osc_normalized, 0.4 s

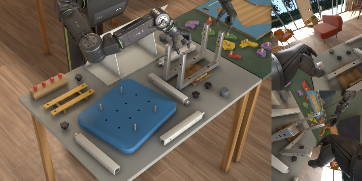R 546 64 231, 43 0 -91, 1 100 0, 34, tips 12 7 104, 13 71 105, 5 36 62, -8 34 56, -18 33 50. L 550 335 233, 0 -42 -91, -100 1 0, 34, tips 12 -7 105, 12 -72 106, 5 -36 63, -9 -34 55, -18 -33 50. Base. Camera 1412 -1036 1203, -55 52 -66, 68 73 1

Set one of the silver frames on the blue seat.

[0.003, -0.015, 0.002, 0.000, 0.000, 0.000, 0.15, 0.000, 0.000, 0.000, 0.000, 0.000, 0.000, 0.000, 0.000, 0.000, 0.000, 0.000, 0.000, 0.000, 0.000, 0.000, 0.000, 0.000, 0.000, 0.000, 0.000, 0.000, 0.15, 0.000, 0.000, 0.000, 0.000, 0.000, 0.000, 0.000, 0.000, 0.000, 0.000, 0.000, 0.000, 0.000, 0.000, 0.000, 0.000, 0.000, 0.000]
